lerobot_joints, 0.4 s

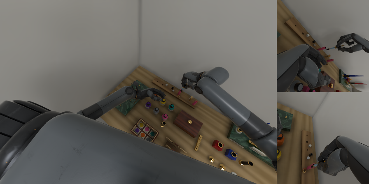R joints 29 49 -48 109 41 -57 20, 564 -128 162, -2 -6 -100, 80 59 -5, 2, tips 17 37 123, 24 55 125, 6 56 124, -14 43 57. L joints -4 29 -30 108 84 -36 46, 441 -10 143, -18 -98 -1, -86 15 49, 32, tips 17 -22 124, 26 -71 125, 6 -71 124, -13 -40 67. Torso joints 790. Base. Head 20 60. Camera 113 23 728, 47 17 -87, 34 -94 0
{"right_j1.pos": 29.0, "right_j2.pos": 49.2, "right_j3.pos": -47.9, "right_j4.pos": 109.0, "right_j5.pos": 41.2, "right_j6.pos": -57.2, "right_j7.pos": 19.8, "right_grip.pos": 2, "right_thumb_x.pos": 16.7, "right_thumb_y.pos": 36.9, "right_thumb_z.pos": 123.3, "right_index_x.pos": 24.2, "right_index_y.pos": 54.8, "right_index_z.pos": 125.0, "right_middle_x.pos": 5.6, "right_middle_y.pos": 56.3, "right_middle_z.pos": 124.5, "right_ring_x.pos": -13.6, "right_ring_y.pos": 43.2, "right_ring_z.pos": 56.7, "left_j1.pos": -4.4, "left_j2.pos": 29.0, "left_j3.pos": -30.4, "left_j4.pos": 107.9, "left_j5.pos": 84.4, "left_j6.pos": -36.4, "left_j7.pos": 46.4, "left_grip.pos": 34, "left_thumb_x.pos": 16.7, "left_thumb_y.pos": -22.5, "left_thumb_z.pos": 123.6, "left_index_x.pos": 25.7, "left_index_y.pos": -71.2, "left_index_z.pos": 124.8, "left_middle_x.pos": 5.6, "left_middle_y.pos": -71.2, "left_middle_z.pos": 124.4, "left_ring_x.pos": -13.1, "left_ring_y.pos": -39.9, "left_ring_z.pos": 66.6, "t1.pos": 790.1, "forward.pos": 0.0, "left.pos": 0.0, "turn_left.pos": 0.0, "pan.pos": 20.0, "tilt.pos": 60.0}

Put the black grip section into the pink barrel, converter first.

{"right_j1.pos": 27.4, "right_j2.pos": 47.2, "right_j3.pos": -49.9, "right_j4.pos": 105.3, "right_j5.pos": 38.8, "right_j6.pos": -54.4, "right_j7.pos": 19.1, "right_grip.pos": 0, "right_thumb_x.pos": 17.6, "right_thumb_y.pos": 45.2, "right_thumb_z.pos": 121.0, "right_index_x.pos": 24.2, "right_index_y.pos": 50.1, "right_index_z.pos": 123.5, "right_middle_x.pos": 5.6, "right_middle_y.pos": 50.5, "right_middle_z.pos": 121.4, "right_ring_x.pos": -13.5, "right_ring_y.pos": 43.3, "right_ring_z.pos": 56.7, "left_j1.pos": -4.4, "left_j2.pos": 29.0, "left_j3.pos": -30.4, "left_j4.pos": 107.9, "left_j5.pos": 84.4, "left_j6.pos": -36.3, "left_j7.pos": 46.4, "left_grip.pos": 33, "left_thumb_x.pos": 16.5, "left_thumb_y.pos": -22.5, "left_thumb_z.pos": 123.6, "left_index_x.pos": 25.7, "left_index_y.pos": -71.3, "left_index_z.pos": 124.8, "left_middle_x.pos": 5.6, "left_middle_y.pos": -71.7, "left_middle_z.pos": 124.4, "left_ring_x.pos": -13.3, "left_ring_y.pos": -40.3, "left_ring_z.pos": 65.8, "t1.pos": 790.1, "forward.pos": 0.0, "left.pos": 0.0, "turn_left.pos": 0.0, "pan.pos": 19.9, "tilt.pos": 59.9}
